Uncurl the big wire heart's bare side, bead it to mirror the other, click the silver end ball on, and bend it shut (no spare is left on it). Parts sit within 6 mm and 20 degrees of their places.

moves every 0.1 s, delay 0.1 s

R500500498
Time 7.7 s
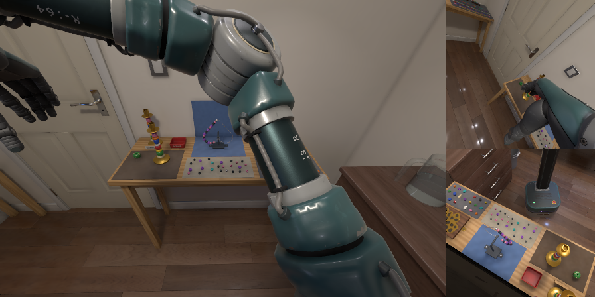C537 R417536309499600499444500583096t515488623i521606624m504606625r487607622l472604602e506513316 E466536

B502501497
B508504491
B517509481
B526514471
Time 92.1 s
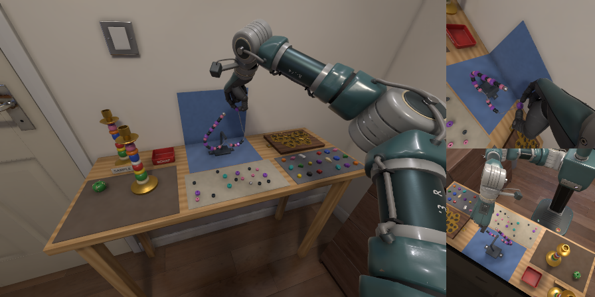C534 R514552385527596507448508585009t518530606i518563608m507545565r490541558l478541552e574532313 E482533

R495481495t499497500m500499505r500500504
R500486483500500501500m500499507r500499503l501498504
R509495471500500502500m500500506r500500502l500499503
R516506461499499504500r500500502
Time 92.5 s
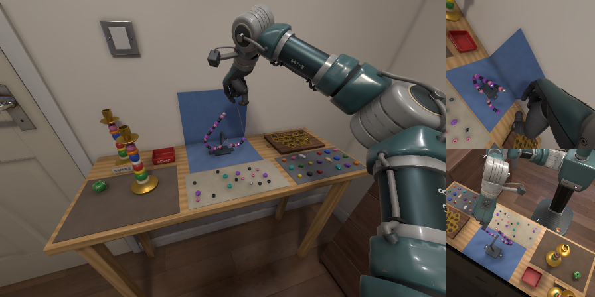C534 R514546381526596507448508585014t517527606i517567608m507544571r490541561l478540555e573530312 E482533

R518516458498499506500r500500502l500500502
R517531468498499506500m500500501r500500502
R515544481498499506500r500500502e534526483
R511553493497499507500r500500502l501500501
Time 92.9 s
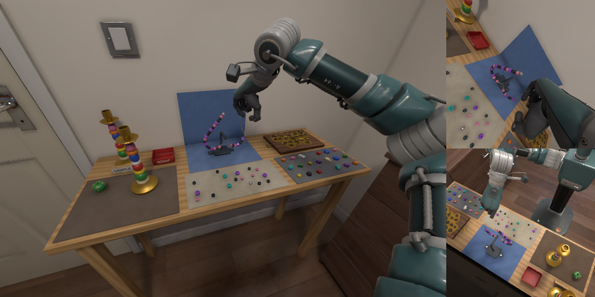C534 R520556367518598506446505584014t517527606i517568608m507544574r490541563l478540558e589536306 E482533

R510554498497499507500
R509554501498499507500r500500502
R509552501498499507500r500499501l500499501
R507548500498499507500
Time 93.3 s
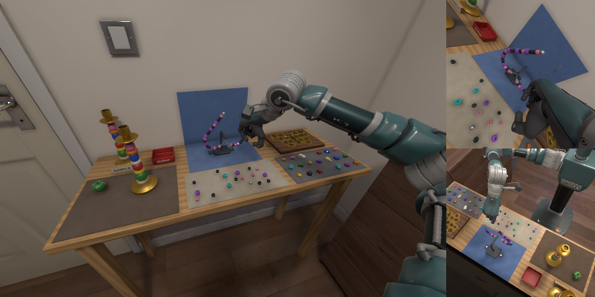C534 R524578367508600503445502583014t517527606i517568608m507544574r490541566l479540559e599548300 E482533

R505543499498499506500
R503533499499499504500
R501523499500499503500
R499512499
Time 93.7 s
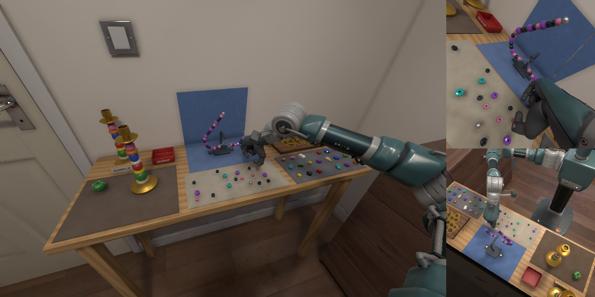C534 R526594367501600500443500582014t517527606i517568608m507544574r490540566l478539559e604555296 E482533

Re501497498
hold
hold
hold
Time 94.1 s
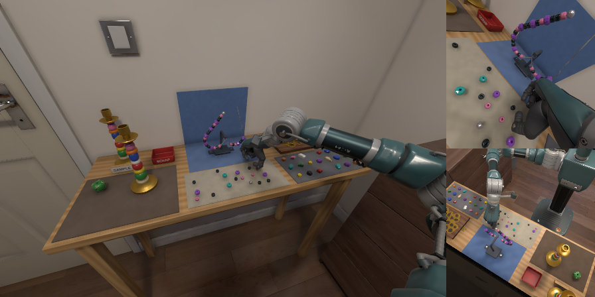C534 R526596367500600501443499582014t517527606i517568608m507544574r490540566l478539559e605555295 E482533

Rt500502500i500497500
Ri500497499
R500499499i500498500
Ri500498499
Ri500500501
Ri500498500
Ri500501500
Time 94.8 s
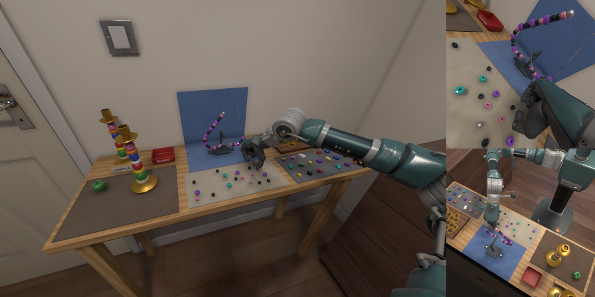C534 R526596367500600501443499582011t517529606i518565607m507544574r490540566l478539559e605555295 E482533

hold
Rt501500500i500501500
R499501499
R497507497
R496513496499500500500
R497514496
R498511498
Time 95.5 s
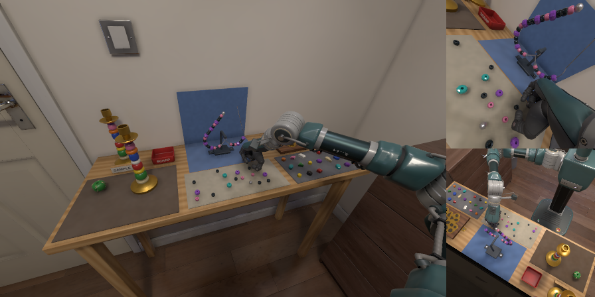C534 R525600366500600500443500582011t518529606i518565608m507544574r490540566l478539559e605556296 E482533

R499507499
R499504499
hold
hold
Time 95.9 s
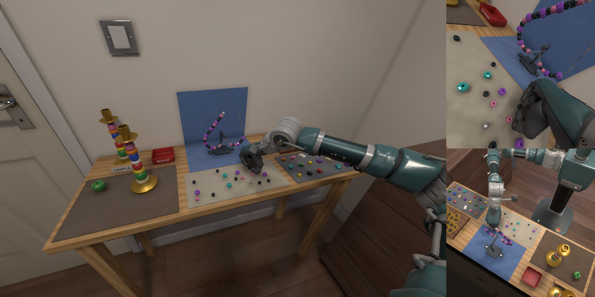C534 R525603366500600500443500582011t518529606i518565607m507544574r490540566l478539559e605557296 E482533

Rt500502500i500498500
Rt500505500i501495500
hold
Ri501496500
Ri500496500
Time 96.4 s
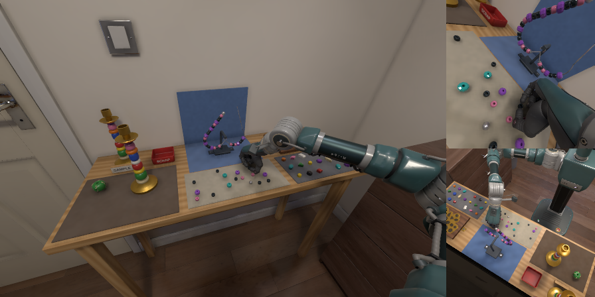C534 R525603366500600500443500582004t518533606i519561607m507544574r490540566l478539559e605557296 E482533

Rt500501500i500496500
Rt500502500i500496500
Rt500499500i500499500
Rt500502498i500498498m500500498r500501498l501501498
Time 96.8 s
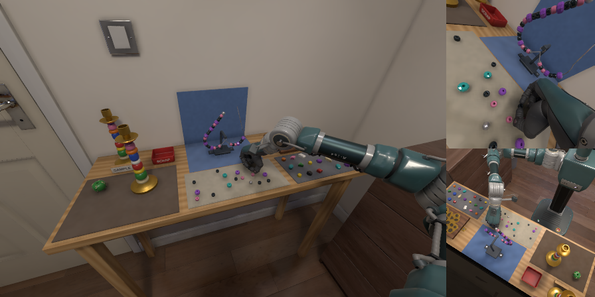C534 R525603366500600500443500582002t518534606i518558608m507544574r490540566l478539559e605557296 E482533

Rm500500497r500500497
R500499499t500504498i500497499m500500497r500500497l501500497
R500493499m500500497r500500497l500500498
R499485499m500500497r500500497l500500498
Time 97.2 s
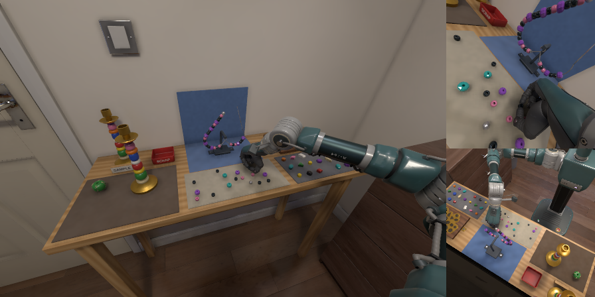C534 R525603366500600500443500582001t517535605i519557607m507544571r490540563l479539557e605557296 E482533

R498474499501501498500i501497499m500500497r500500497l500500498
R497465499502501495500t501503499m500500497r500500497l500501498
R495455499502501494500
R493448499501500494500i500496498m500500497r500501498l500501498
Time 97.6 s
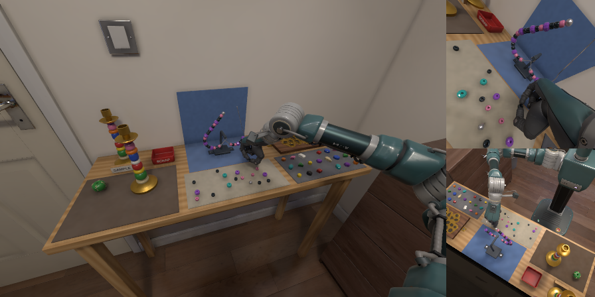C534 R525591366504600501444501583001t517535605i519557607m507544567r490540560l479540554e603554297 E482533

R492444499501501495500
R491444498502501495500
R491445498502501494500t500504499m500501499r499501499e482473510
R491445499502501494500e479470510
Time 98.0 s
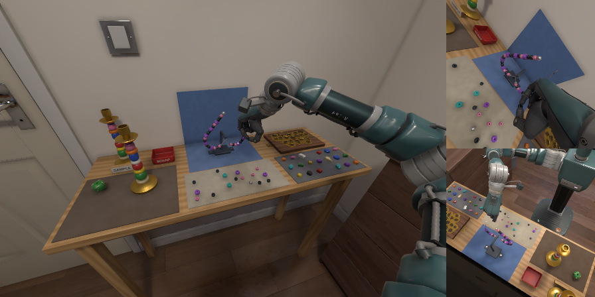C534 R522568366511599503445503583001t518535606i519557607m507544565r490541558l478541553e597546301 E482533

R489446503501501494500e476470510
R488450509501501494500
R484463524502500494500
R482478536502500495500
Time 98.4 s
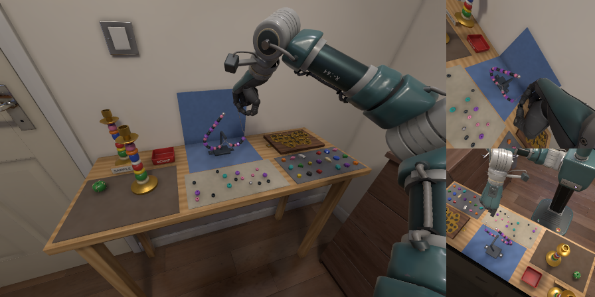C534 R518547369519598505446507584001t517535606i518557607m507545564r490542558l478541552e587534306 E482533

R484494539502501495500
R488503532502501495500
R494507519
R499508509
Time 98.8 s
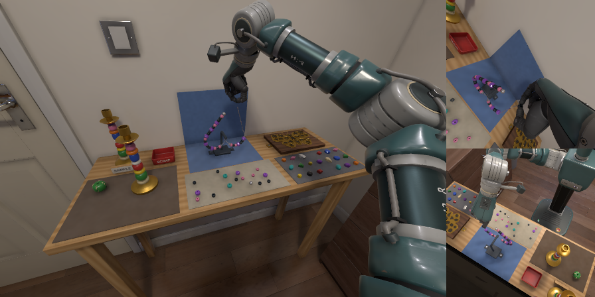C534 R512545384526596506448509585001t517535606i518557607m507545564r490542558l478541552e572529312 E482533

hold
R500502499501500500500
hold
hold
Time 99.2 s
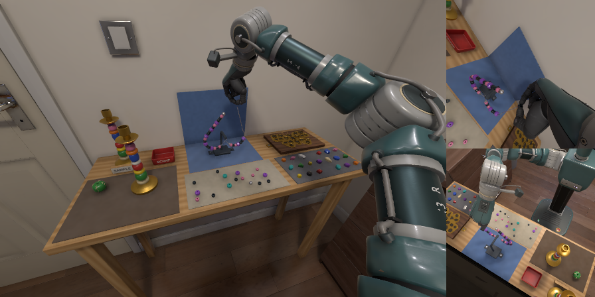C534 R512547385526596507448508585001t517535606i518557607m507545564r490542558l478541552e571530313 E482533

R499499499
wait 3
R500503499
R501506499
R501506499
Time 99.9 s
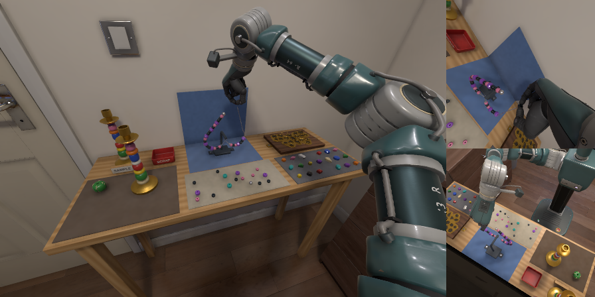C534 R512547385526596507448508585001t517535606i518557607m507545564r490542558l478541552e572530313 E482533

R501505499
R501504499
R501504499
R500503499
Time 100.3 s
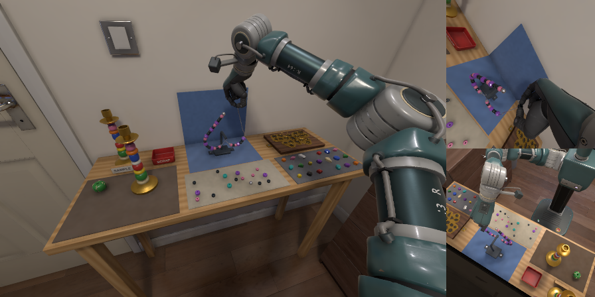C534 R513550385526596507448508585001t517535606i518557607m507545564r490542558l478541552e573531313 E482533

hold
hold
hold
R499500499t501502499i501498499
R500502499t500501500i500499500
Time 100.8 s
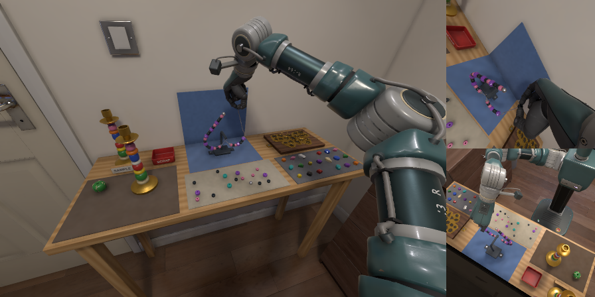C534 R513551386526596507448508585001t517535606i518557607m507545564r490542558l478541552e573532313 E482533

Rt500499500i500501500
Rt500498500i500502500
R499497498t500497501i500503500
R498493498t500497501i499503500
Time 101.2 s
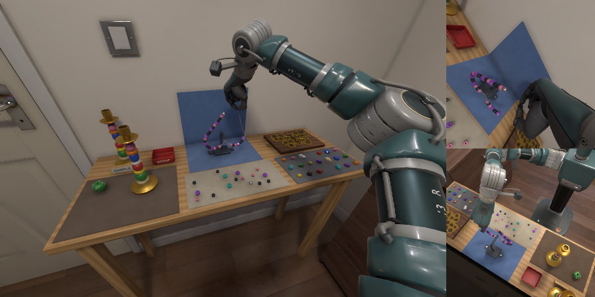C534 R513552386526596507448508585004t517533606i519559608m507545564r490542558l478541552e573532313 E482533

R495486498t500496500i499506500m500499504r500500502l500499502
R494482495m500499507r500500504l501498503
R499486484500502500500m500499507r500499503l501497503
R506494472500504501500m499500505r500500502l501498503
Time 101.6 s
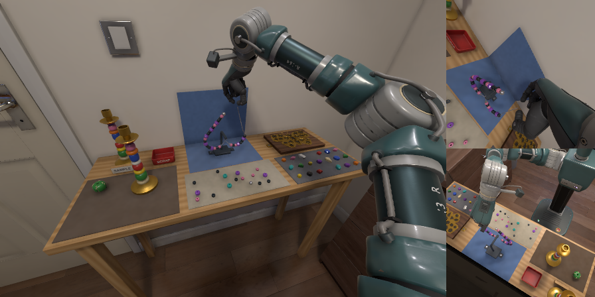C534 R512546384526596507448508585010t517529606i518565608m507544569r490541560l478539555e571530313 E482533

R512499460501510503500m499500503r500500502l500500502
R514503453501515505500m500500502r500500502l500500502e531501482
R512512453501518506500m500500502r500500502
R509524458500518506500r500500502l501500502
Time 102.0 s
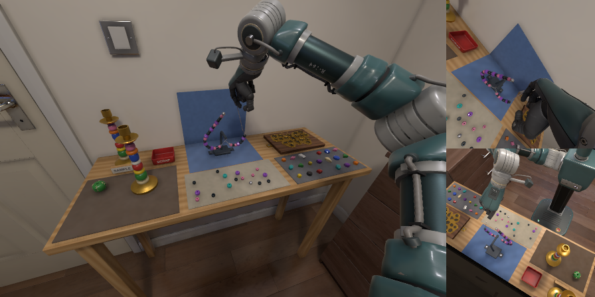C534 R517547368522597505462504592011t517529606i518565608m506543573r490541563l478538558e581530308 E482533

R506536470500518506500r500500502
R503545480500519506500r500500502
R501550487501519506500l500501501
R500551489501518506500r500499501
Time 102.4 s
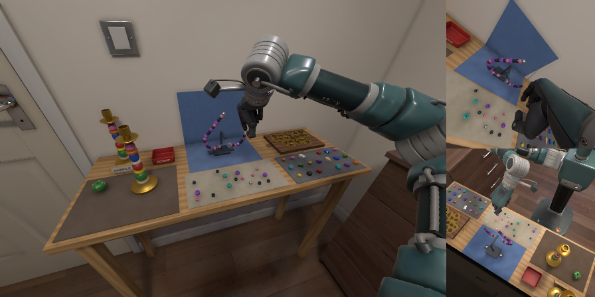C534 R519563357514599501488501599011t517529606i518565608m506543574r490541565l479538559e590535304 E482533

R500551490501518506500e506515501
R499550491501518506500
R499546493501518506500
R500541494501517505500
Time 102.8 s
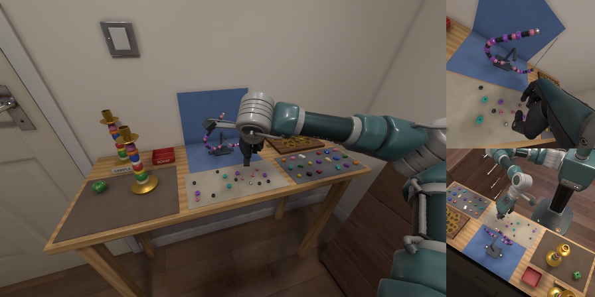C534 R519585353505600500514499599011t517529606i518565608m506543574r490540566l479539560e593542305 E482533

R500531497500513504500
R500521498500507502500
R500510499
hold
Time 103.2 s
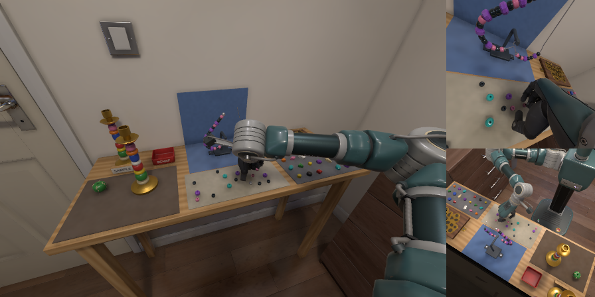C534 R519597352500600500529500596011t517529606i518565608m506543574r490540566l479539560e592547307 E482533

R499500499500500500500
hold
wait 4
R497506499
R495513499
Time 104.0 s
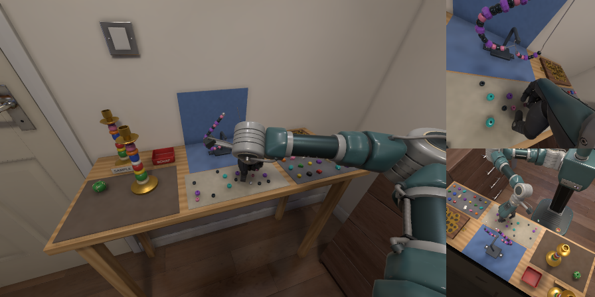C534 R519597352500600500529500596011t517529606i518565608m506543574r490540566l479539560e592548307 E482533

R496515499
R498511499
R499507499
R499504499
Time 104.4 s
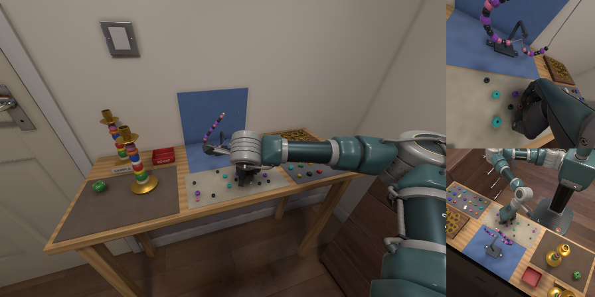C534 R518603352500600499529500596011t517529606i518565608m506543574r490540566l479539560e591550308 E482533

hold
hold
R500500499
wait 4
R500501499
hold
Ri499500501
hold
hold
Rt500505500i500496501
hold
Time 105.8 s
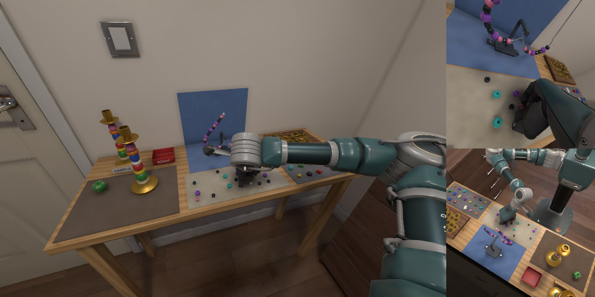C534 R518604353500600500529500596011t517529606i518565607m506543574r490540566l479539560e591550308 E482533

R500500498500500500500i500495500
Rt500502500i500495500
Ri500495500
R499501499t500502500i500495500
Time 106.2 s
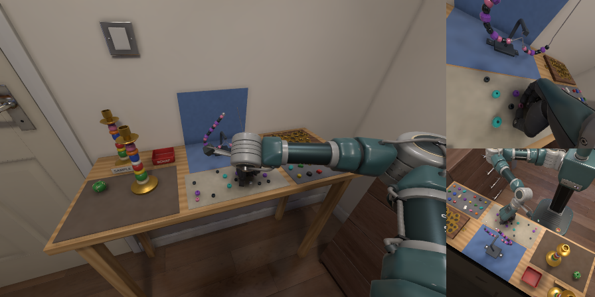C534 R518604353500600500529500596003t517534606i518560608m506543574r490540566l479539560e591550308 E482533

Rt500498500i500499500
Rt500501499i500498499m500500499r500500499l500500499
Rt501502498i501498498m500500497r500500497l501500497
Rt501504498i501497499
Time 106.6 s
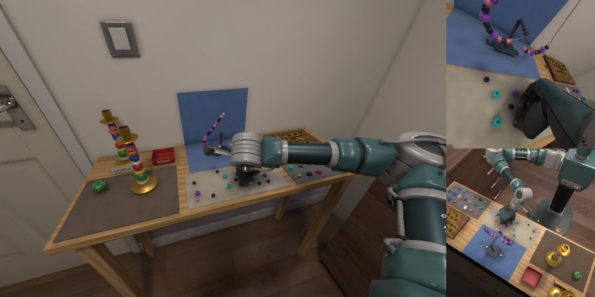C534 R518604353500600500529500596003t517533606i518558608m506543574r490540566l479539560e591550308 E482533

R499497499m500500497r500500497l501500497
R499491499m500500497r500500497l500500497
R499481499500497499500t500503499i500497499m500500497
R499471500500493498500i500496499m500500497r500500497l500501498e502488495
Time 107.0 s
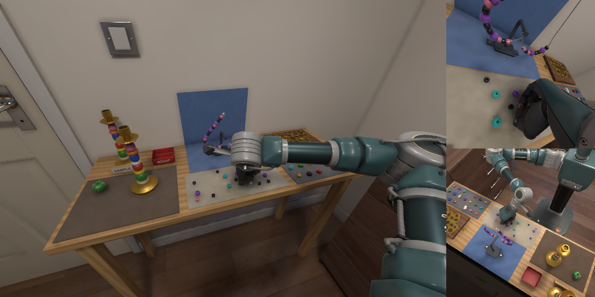C534 R518603353500600500529500596001t518534606i519557607m506543571r490540562l479539556e591550308 E482533

R499462502500489496500t500504499m500500497r500501498l501501498e502484494
R499454504499486495500
R499449505499485495500i501496498m500501497r500501498l500501498
R499448506499484495500
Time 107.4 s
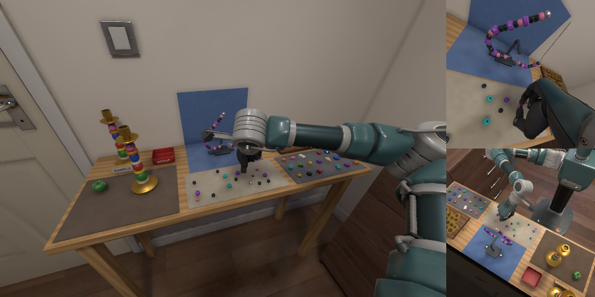C534 R518587354505600499515500599000t518535606i518557608m506544566r490540559l479540553e592544306 E482533

R500449507499484495500
R500449507499485495500r500502499
R499449508499485495500e493481498
R498449509500485495500
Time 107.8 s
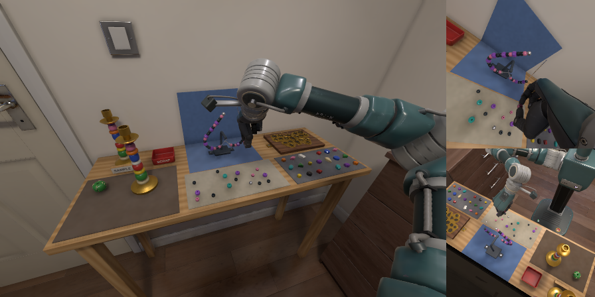C534 R518569356511599500495501600001t517535606i519557608m506545564r490541558l478541552e590537305 E482533

R496454516500485495500
R494463526499484495500
R490475537499484494500
R487488544500485494500
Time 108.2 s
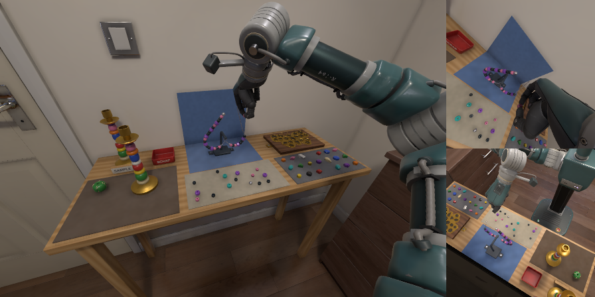C534 R517547364519598502471504595001t517535606i519556608m506545564r490543557l478541552e584530306 E482533

R488498543500486495500
R491504536500486496500
R495506525500490497500
R498508513501495498500
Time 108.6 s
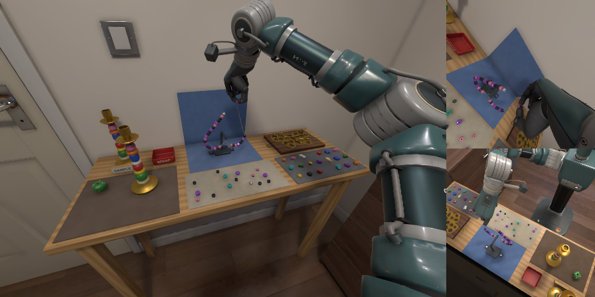C534 R513545381525597505451508587001t517535606i519556608m506545564r490543557l478541552e573529312 E482533

R499507504
hold
hold
hold
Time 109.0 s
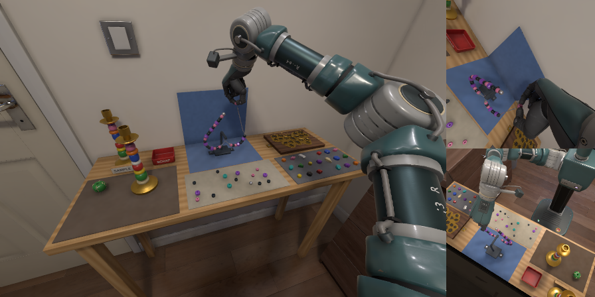C534 R512547385527596507448508585001t517535606i519556608m506545564r490543557l478541552e571530313 E482533

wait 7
R499499498
hold
hold
hold
R500502499
R501505499
R502506499
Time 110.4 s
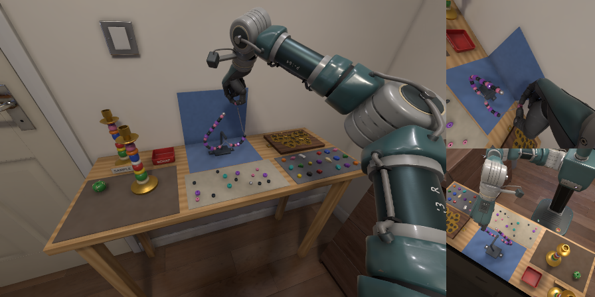C534 R512547385527596507448508585001t517535606i519556608m506545564r490543557l478541552e571530313 E482533

R501505499
R501505499
R501505499
hold
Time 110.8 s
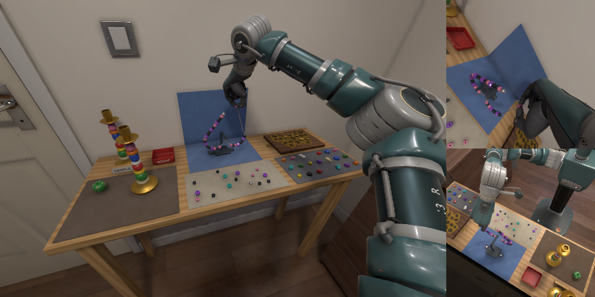C534 R513550385527596507448508585001t517535606i519556608m506545564r490543557l478541552e573531313 E482533

hold
hold
R499501499t501502500i500498499
R500502499t499500500i500499500
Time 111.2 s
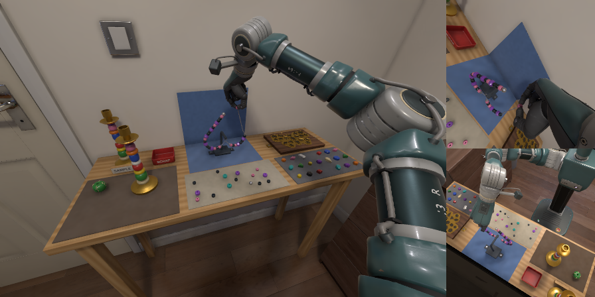C534 R513551386527596507448508585001t517535606i519557608m506545564r490543557l478541552e573532313 E482533

R500502499t500499500i500501500
Rt500498500i500502500
R499497498t500497500i500503499
R498493498t500497501i500503500
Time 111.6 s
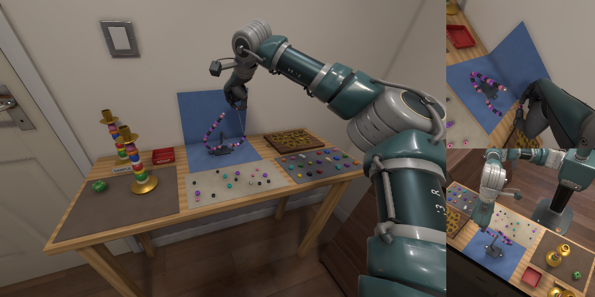C534 R514552386527596507448508585004t517533607i519558608m506545564r490543557l478541552e573532313 E482533

R495486497t500493500i499509500m500499504r500499502l500499502
R494482495t500495500m500500506r500500504l500499504
R500486483500500501500t500497499m500499507r500499504l500499503
R507495470500500502500m500500505l501498503e521499489
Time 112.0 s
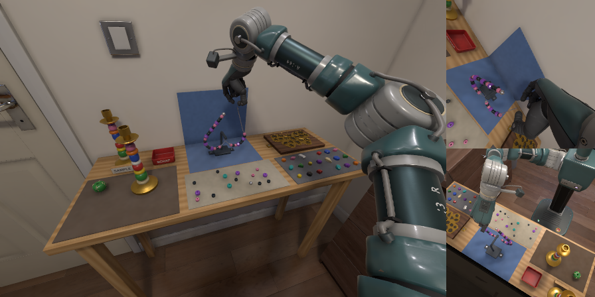C534 R512546384527596507448508585014t517526607i518567608m506544569r490542560l478540555e571530313 E482533

R512504457499500504500m500500504r499500502l501499503e534505483
R511513452498500505500r500500502
R508529460498500506500r500500502l500500502
R503543472498500507500r500500502
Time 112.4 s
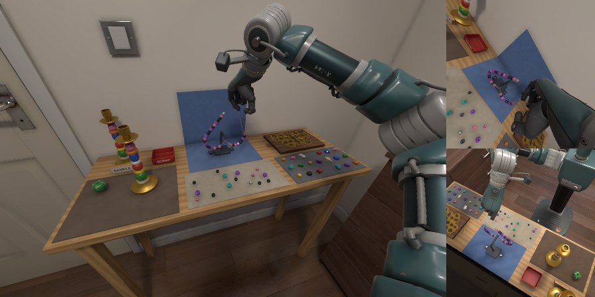C534 R516549367521598506447506585015t517526606i518568608m506544574r490542563l479539558e583531307 E482533

R499553484497501507500l500500501
R497555491497500507500r500500502
R496556495498500507500r500499501
R496555495498500507500r500499501l500500501e516523492
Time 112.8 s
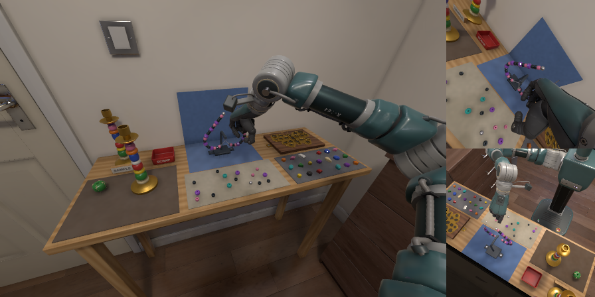C534 R516571361511599503447503585015t517526606i518568608m506544574r490541565l479539559e594543304 E482533

R497551496498500507500r500499501e513519492
R498544497499500506500
R500534498499500505500
R500524498
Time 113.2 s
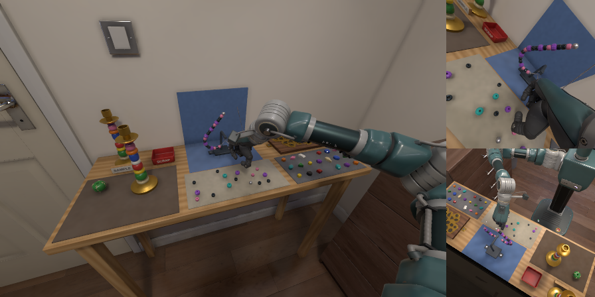C534 R514592360502600501447501585015t517526606i518568608m506544574r490540566l478539560e599551301 E482533

R499512499
hold
hold
R500499499
